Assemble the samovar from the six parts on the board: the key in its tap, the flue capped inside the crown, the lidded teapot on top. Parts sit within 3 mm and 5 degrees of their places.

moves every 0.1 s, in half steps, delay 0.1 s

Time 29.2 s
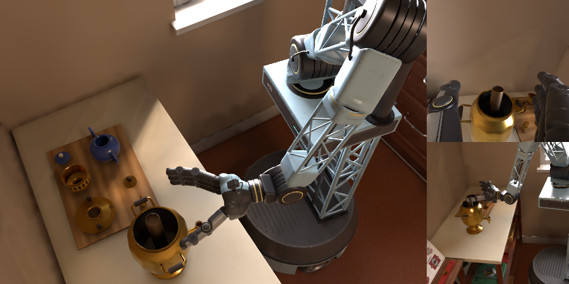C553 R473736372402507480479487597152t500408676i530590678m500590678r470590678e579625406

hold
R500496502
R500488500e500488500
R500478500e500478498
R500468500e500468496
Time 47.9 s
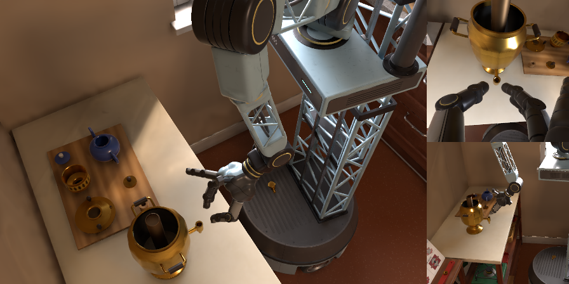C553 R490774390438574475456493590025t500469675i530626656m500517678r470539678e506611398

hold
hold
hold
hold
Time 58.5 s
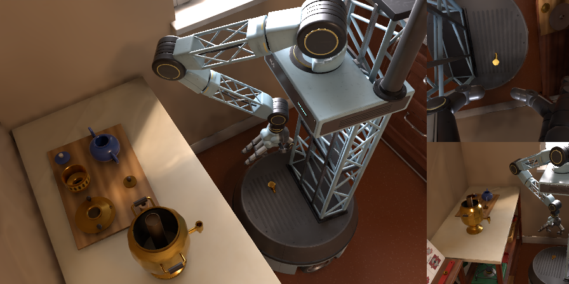C553 R550876509500600500403500477048t500463658i530624657m500534660r470622659e457739512

R500540500e500540500
R500540500e500540500
R500540500e500540500
R500538500e500538500
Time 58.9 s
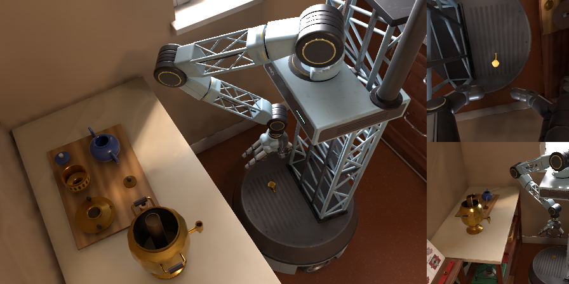C553 R550885509500600500403500477048t500463658i530624657m500534660r470622659e457748512

R500534500e498536502
R500538500e498540502
R500548500e500546500
R500546500e500544500
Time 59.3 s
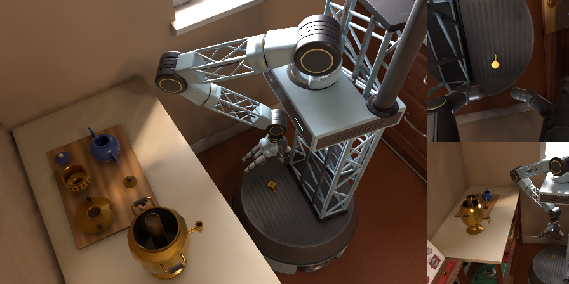C553 R550893509500600500403500477048t500463658i530624657m500534660r470622659e456756513

R500542500e500542500
R500538500e498540500
R500542500e500544500
R500546500e500544500
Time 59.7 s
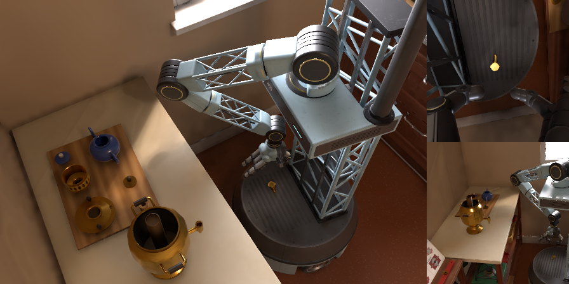C553 R550902509500600500403500477048t500463658i530624657m500534660r470622659e457765513

R500544500e500542500
R500540498e500540500
R500538498e500540500
R500540500e500540500
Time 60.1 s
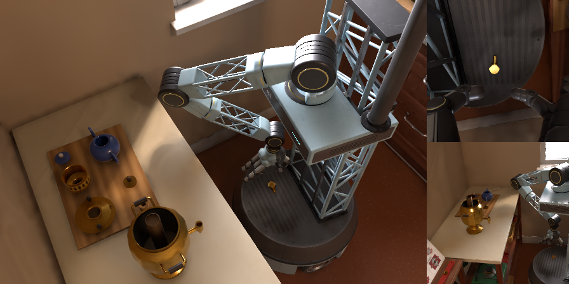C553 R550912508500600500403500477048t500463658i530624657m500534660r470622659e457774513

R500538502e500538500
R500538500e500538500
R500534500e498536500
R500526500e496532501
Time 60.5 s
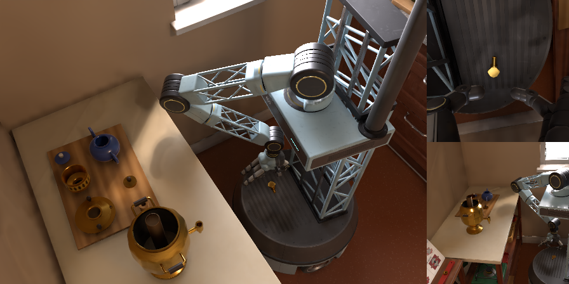C553 R550920508500600500403500477048t500463658i530624657m500534660r470622659e457782513

R500516500
R500508500
hold
hold
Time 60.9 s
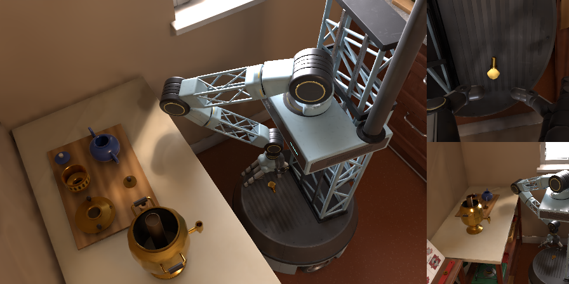C553 R550923509500600500403500477048t500463658i530624657m500534660r470622659e456787513

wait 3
R504492499
R509480495
R513470494
R513466494
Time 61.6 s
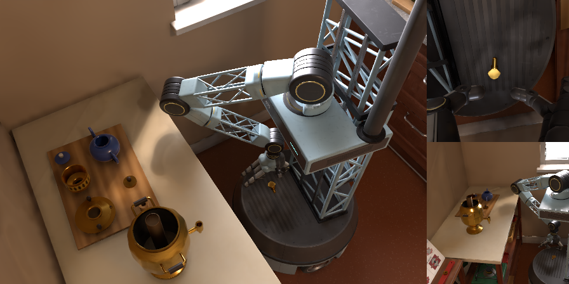C553 R551921508500600500403500477048t500463658i530624657m500534660r470622659e456786513

R511472495500502500500
R508480497
R506490499
hold
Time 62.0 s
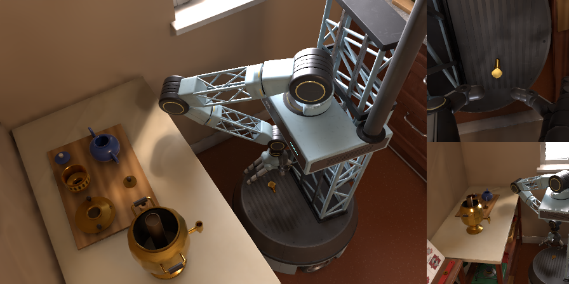C553 R553915507500600500402500478048t500463658i530624657m500534660r470622659e455785513

R500500500
hold
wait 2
Re501498522
Re507496543
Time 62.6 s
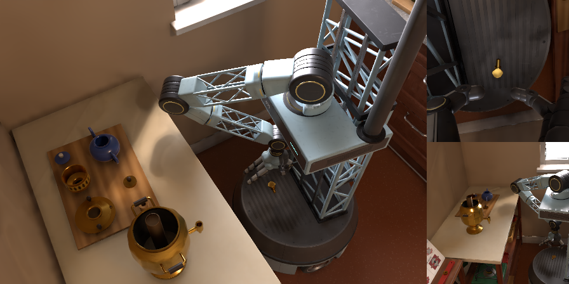C553 R553914507500600500402500478048t500463658i530624657m500534660r470622659e455785513

R500500500e505494539
Re504496519
hold
hold
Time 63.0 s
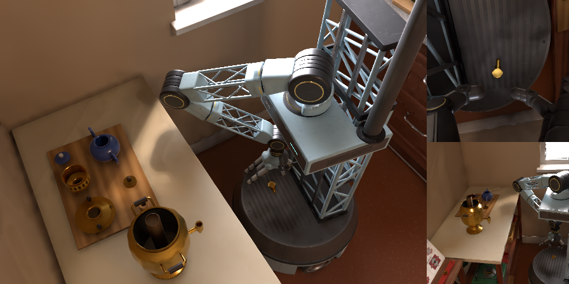C553 R553914507500600500402500478048t500463658i530624657m500534660r470622659e456784519

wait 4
Re503500510
R500498498e503496521
Re504494529
Re509494537
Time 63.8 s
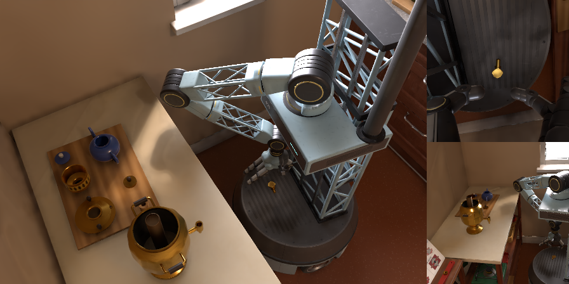C553 R553914507500600500402500478048t500463658i530624657m500534660r470622659e457784521

R498498500e512492546
R498496500e514490552
R498496498e517490557
R498496498e521490561
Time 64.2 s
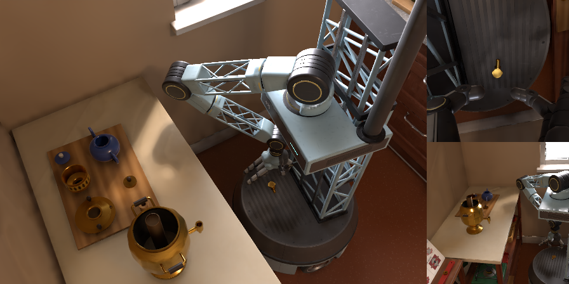C553 R553914507500600500402500478048t500463658i530624657m500534660r470622659e459782530

R500494500e524490564
R500494500e528490566
R500494498e532492566
R500496498e534492567
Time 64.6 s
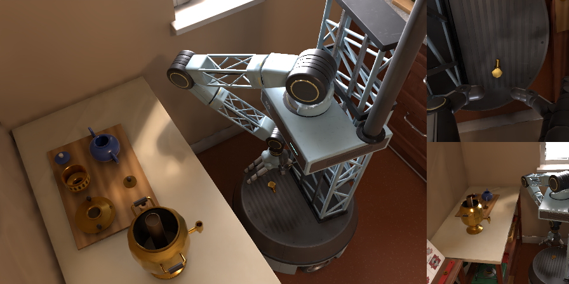C553 R553913507500600501403500478048t500463658i530624657m500534660r470622659e464780543

R502496500e536494563
R502496500e535492561
R500496500e535494555
R498494500e534492551
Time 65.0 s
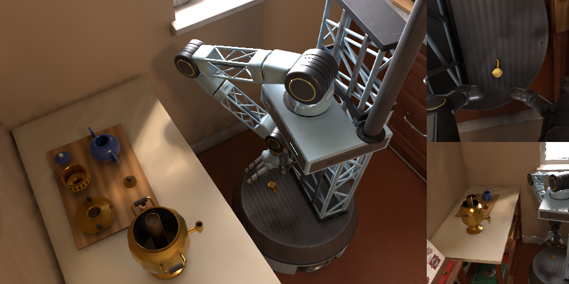C553 R553912507500600501403500478048t500463658i530624657m500534660r470622659e471779556

Re531494544
R500496500e527494540
R500498500498500500500e524496531
R500498500e519496523
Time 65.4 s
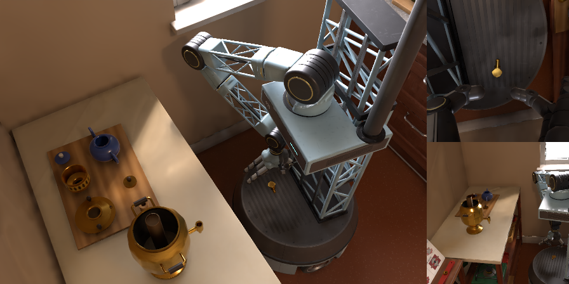C553 R553911507500600501402500478048t500463658i530624657m500534660r470622659e478778566

Re512498516
hold
hold
hold
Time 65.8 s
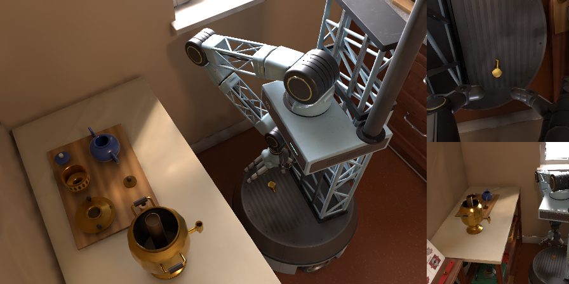C553 R553911507500600500403500478048t500463658i530624657m500534660r470622659e481777569

R500502500
R500512500e502512500
R500528500e502528500
R500544500e500542500
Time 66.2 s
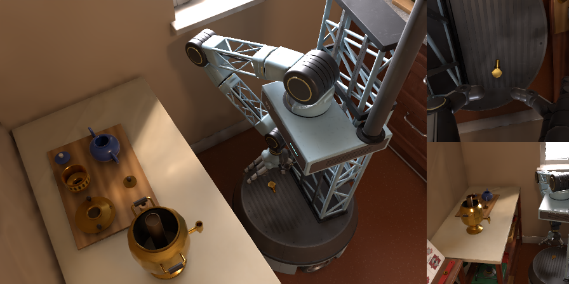C553 R553912507500600500403500478048t500463658i530624657m500534660r470622659e481778569

R500552500e500550498
R500550500e500550498
R500548500e500548498
R500542500e500544500
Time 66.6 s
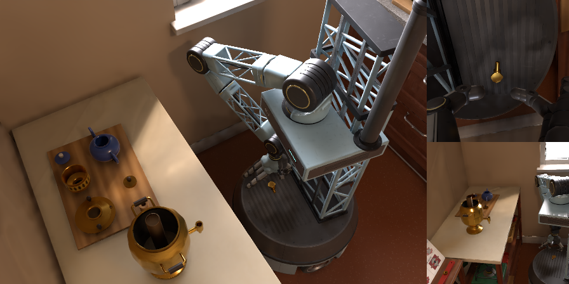C553 R553923507500600500403500478048t500463658i530624657m500534660r470622659e481788569

R500542500e500544500
R500540500e500542502
R500530500e500534502
R500514500
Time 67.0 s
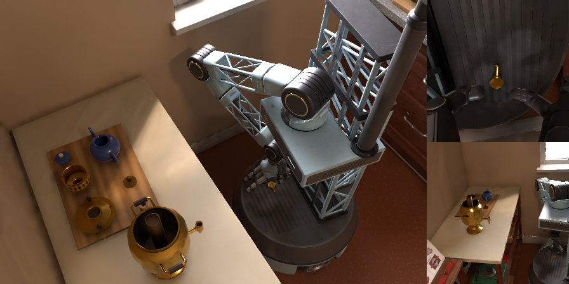C553 R553932507500600500403500478048t500463658i530624657m500534660r470622659e481797569

hold
hold
hold
hold
hold
